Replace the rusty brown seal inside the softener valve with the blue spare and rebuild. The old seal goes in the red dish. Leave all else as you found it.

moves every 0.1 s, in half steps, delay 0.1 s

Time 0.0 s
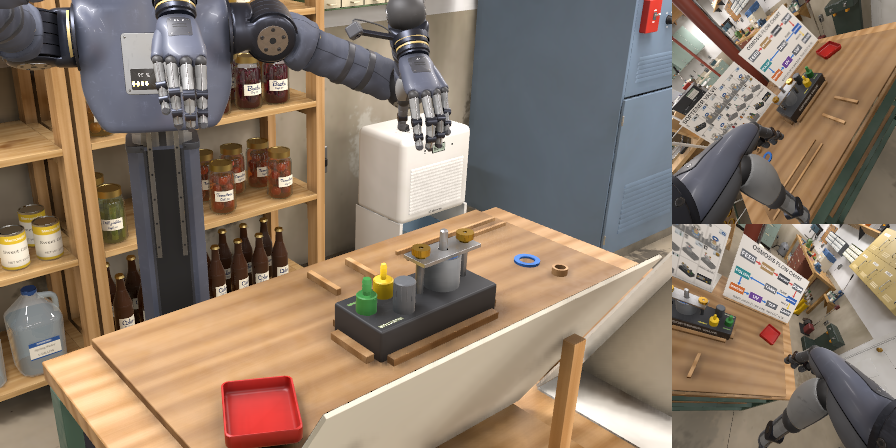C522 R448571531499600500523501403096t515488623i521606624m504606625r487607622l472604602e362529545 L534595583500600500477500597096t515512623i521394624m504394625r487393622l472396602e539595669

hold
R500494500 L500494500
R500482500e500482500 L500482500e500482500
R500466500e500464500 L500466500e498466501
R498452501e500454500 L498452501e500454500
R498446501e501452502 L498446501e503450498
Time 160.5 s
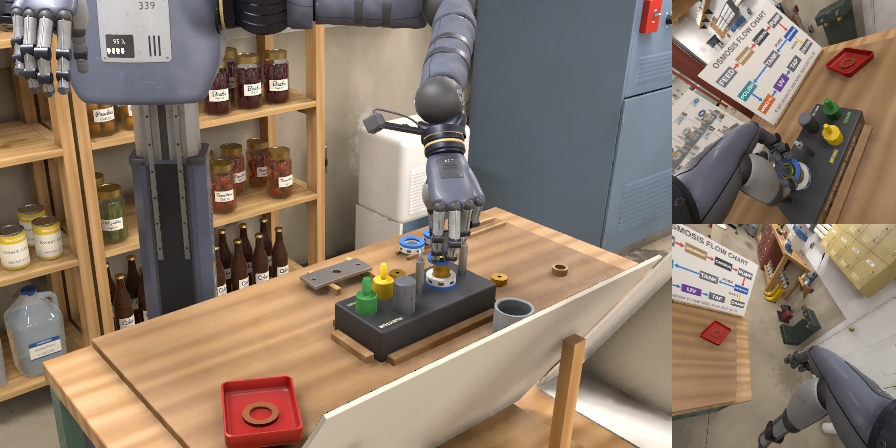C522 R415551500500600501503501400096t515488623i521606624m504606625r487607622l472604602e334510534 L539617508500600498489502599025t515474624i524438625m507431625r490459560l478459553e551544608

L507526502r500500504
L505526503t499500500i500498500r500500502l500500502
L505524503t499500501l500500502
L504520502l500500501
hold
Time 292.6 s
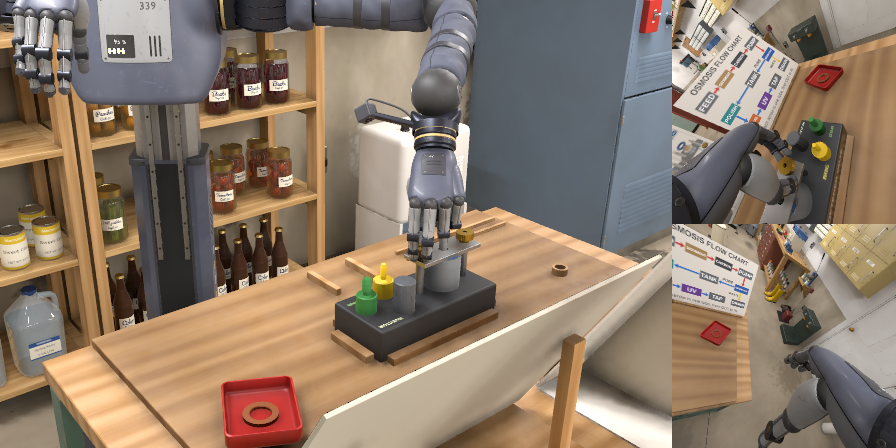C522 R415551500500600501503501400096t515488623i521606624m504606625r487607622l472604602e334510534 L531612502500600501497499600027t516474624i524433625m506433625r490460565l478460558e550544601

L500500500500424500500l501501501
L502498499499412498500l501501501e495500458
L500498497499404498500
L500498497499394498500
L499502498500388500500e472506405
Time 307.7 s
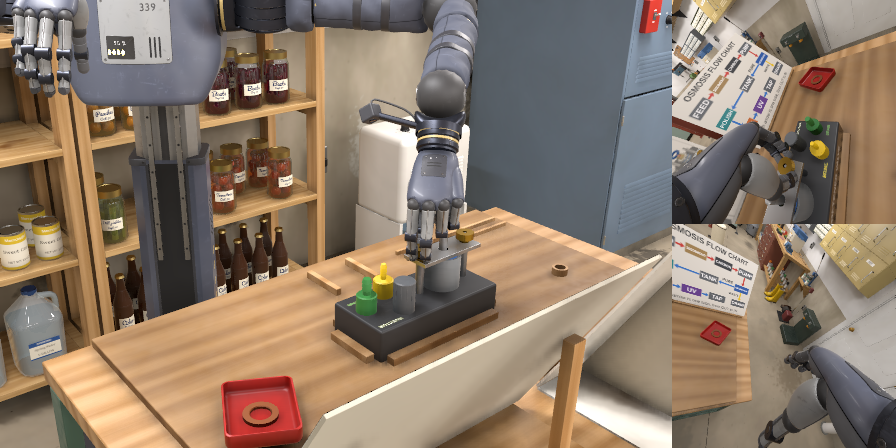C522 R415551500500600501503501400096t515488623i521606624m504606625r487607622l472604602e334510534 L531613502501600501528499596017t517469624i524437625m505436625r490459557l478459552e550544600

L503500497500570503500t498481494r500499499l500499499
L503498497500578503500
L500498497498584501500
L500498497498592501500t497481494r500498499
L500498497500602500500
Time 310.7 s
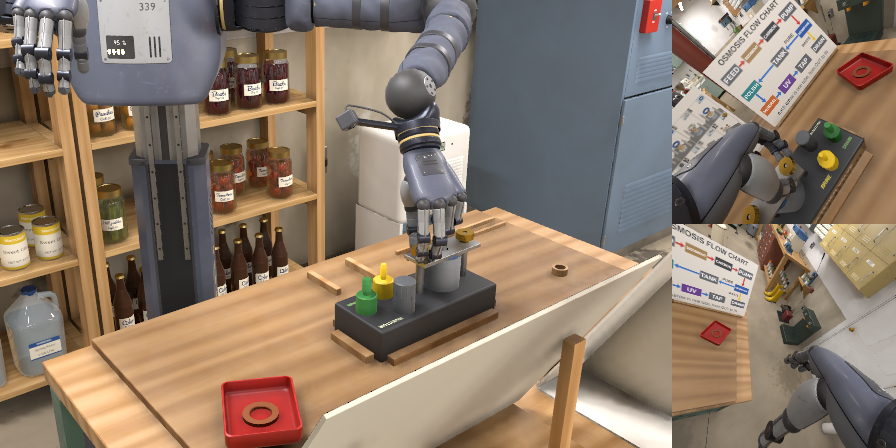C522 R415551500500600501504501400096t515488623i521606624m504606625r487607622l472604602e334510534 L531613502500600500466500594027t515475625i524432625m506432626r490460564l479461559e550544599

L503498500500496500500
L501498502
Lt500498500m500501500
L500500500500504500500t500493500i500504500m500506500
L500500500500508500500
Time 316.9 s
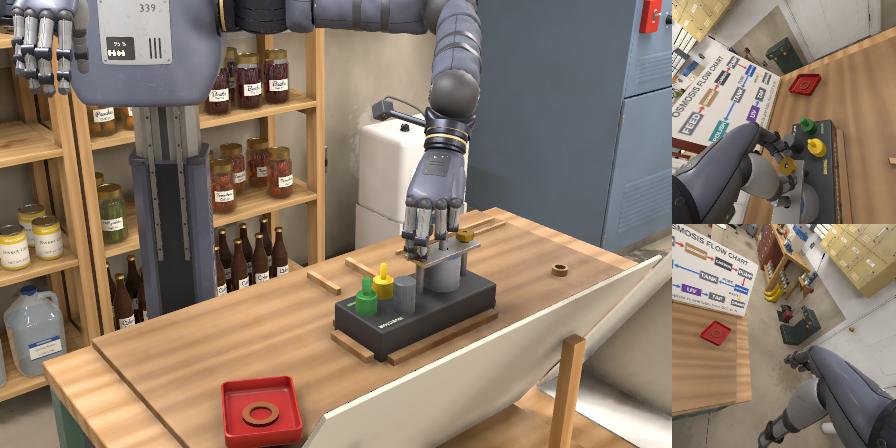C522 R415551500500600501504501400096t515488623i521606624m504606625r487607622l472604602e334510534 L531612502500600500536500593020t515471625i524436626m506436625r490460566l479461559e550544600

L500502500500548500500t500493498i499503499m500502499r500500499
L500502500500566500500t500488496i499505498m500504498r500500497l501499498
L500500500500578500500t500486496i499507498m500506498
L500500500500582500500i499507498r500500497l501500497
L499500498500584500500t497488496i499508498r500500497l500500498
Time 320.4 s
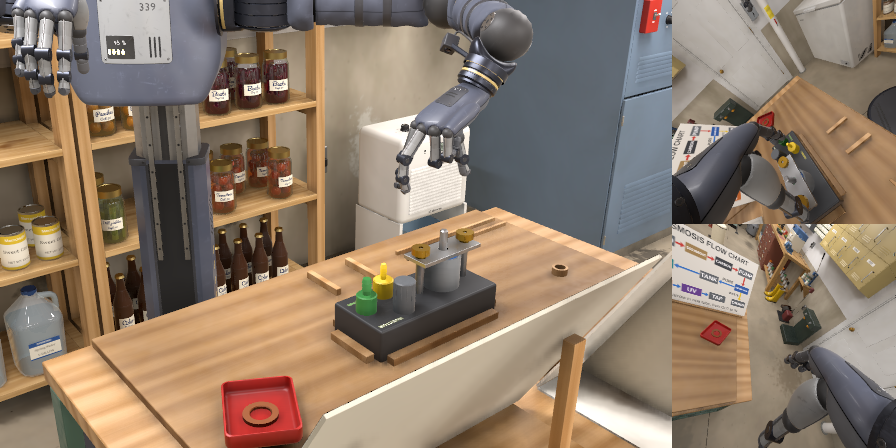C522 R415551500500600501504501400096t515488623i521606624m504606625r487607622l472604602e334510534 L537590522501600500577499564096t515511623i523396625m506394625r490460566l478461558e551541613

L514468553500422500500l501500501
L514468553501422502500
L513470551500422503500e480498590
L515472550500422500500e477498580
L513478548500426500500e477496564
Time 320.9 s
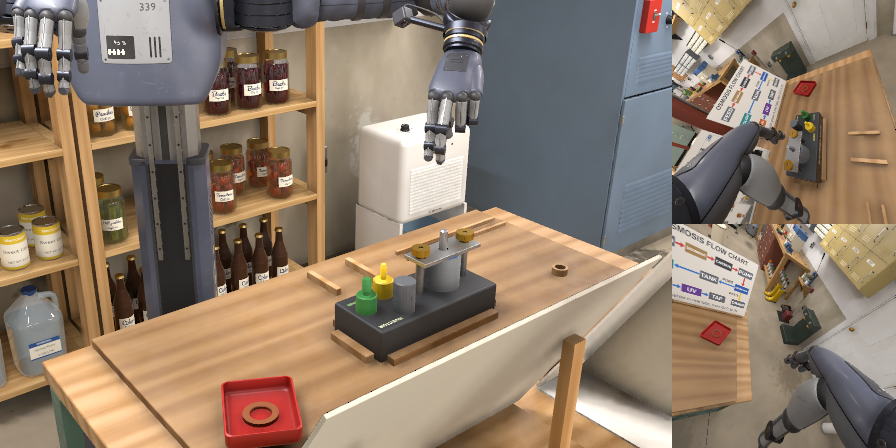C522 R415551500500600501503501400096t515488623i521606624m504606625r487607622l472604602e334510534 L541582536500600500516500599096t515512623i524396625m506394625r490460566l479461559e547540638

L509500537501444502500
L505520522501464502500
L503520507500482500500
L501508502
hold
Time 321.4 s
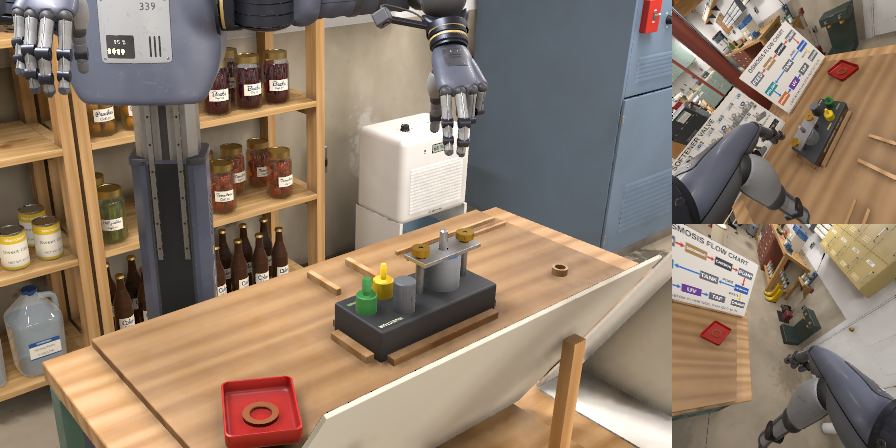C522 R415551500499600501504501400096t515488623i521606624m504606625r487607622l472604602e334510534 L543584541500600500485500599096t515512623i524396625m506394625r490460566l479461559e544539645

hold
hold
L500500500
hold
hold
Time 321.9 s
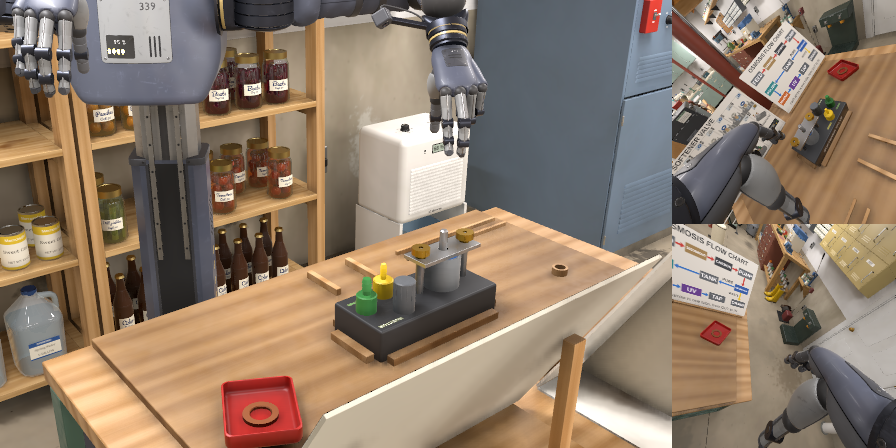C522 R415551500500600501503501400096t515488623i521606624m504606625r487607622l472604602e334510534 L543584541500600500486500599096t515512623i524396625m506394625r490460566l479461559e544539645

hold
hold
hold
hold
hold
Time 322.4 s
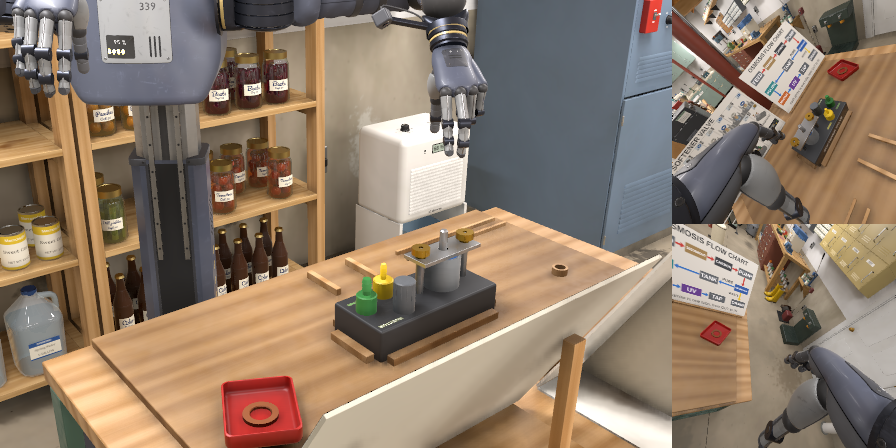C522 R415551500500600501503501400096t515488623i521606624m504606625r487607622l472604602e334510534 L543584541500600500486500599096t515512623i524396625m506394625r490460566l479461559e544539645

done
